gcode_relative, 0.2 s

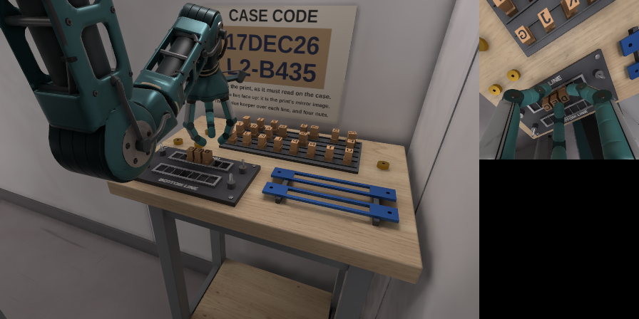R 376 159 75, 1 -4 -100, -62 -78 2, 31, tips 0 -24 153, 20 12 153, -21 12 153. Base. Camera 0 -308 354, 61 62 -50, 70 -71 -1

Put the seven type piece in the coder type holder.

G91 G1 X45.8 Y17.3 Z1.3 A-2.3 B-0.9 C0.4 S24.4
M100 (thumb) 0.0 3.9 -1.0
M100 (index) -3.7 -2.2 -1.0
M100 (middle) 4.7 -3.1 -1.0
